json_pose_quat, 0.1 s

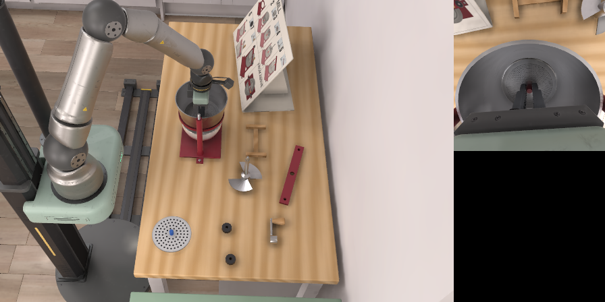R 392 283 113, -1 0 -100, 0 -100 0, 12. Base. Camera 464 -736 1350, 1 57 -82, 100 2 3
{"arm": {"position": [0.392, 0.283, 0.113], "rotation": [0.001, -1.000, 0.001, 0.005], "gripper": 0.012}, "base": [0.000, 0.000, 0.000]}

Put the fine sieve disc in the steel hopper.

{"arm": {"position": [0.392, 0.283, 0.108], "gripper": 0.000}}
